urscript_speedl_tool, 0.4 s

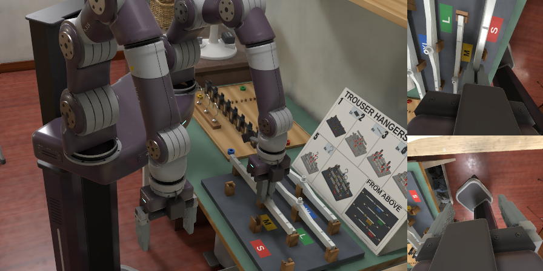R -36 720 759, 0 100 0, -86 0 -52, 94. L 201 804 1002, 1 100 1, -92 1 -40, 10. Base. Camera 931, 3 53 85, 100 -6 0

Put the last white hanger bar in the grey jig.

speedl(in_tool([0.000, 0.001, 0.000, 0.00, 0.00, 0.00]), a=5) # right
rq_move(0) # right
speedl(in_tool([0.076, 0.038, 0.072, 0.00, 0.00, 0.00]), a=5) # left
rq_move(255) # left
set_base([0.000, 0.000, 0.000])
